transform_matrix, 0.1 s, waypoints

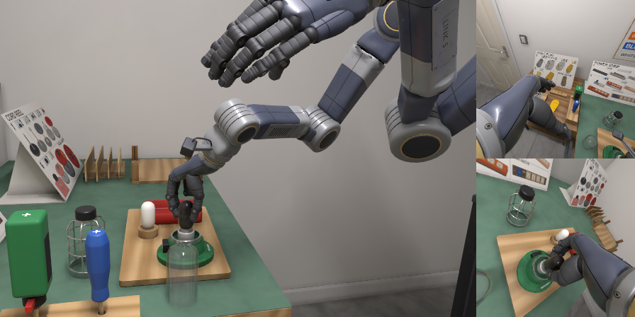R 532 -218 115, -1 0 -100, 64 -77 0, 26, tips 16 25 124, 24 65 125, 6 67 125, -10 40 63, -21 39 57. L 501 107 423, 42 -47 -78, -80 -59 -7, 96, tips 15 12 123, 21 -106 124, 4 -106 125, -13 -107 122, -28 -104 102. Base. Camera 623 548 423, -25 -94 -23, -97 24 5
right matrix: 0.766 0.643 -0.005 0.532 0.643 -0.766 -0.001 -0.218 -0.004 -0.003 -1.000 0.115; gripper: 0.026; thumb: 0.016 0.025 0.124; index: 0.024 0.065 0.125; middle: 0.006 0.067 0.125; ring: -0.010 0.040 0.063; little: -0.021 0.039 0.057
left matrix: 0.429 -0.801 0.418 0.501 -0.653 -0.595 -0.469 0.107 0.624 -0.072 -0.778 0.423; gripper: 0.096; thumb: 0.015 0.012 0.123; index: 0.021 -0.106 0.124; middle: 0.004 -0.106 0.125; ring: -0.013 -0.107 0.122; little: -0.028 -0.104 0.102
base: 0.000 0.000 0.000

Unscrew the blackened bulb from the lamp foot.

right matrix: 0.565 0.825 -0.006 0.532 0.825 -0.565 -0.004 -0.218 -0.007 -0.003 -1.000 0.114; gripper: 0.011; thumb: 0.016 0.040 0.121; index: 0.023 0.057 0.123; middle: 0.006 0.060 0.122; ring: -0.010 0.040 0.061; little: -0.020 0.040 0.056
left matrix: 0.428 -0.800 0.420 0.500 -0.653 -0.595 -0.468 0.105 0.625 -0.074 -0.777 0.423
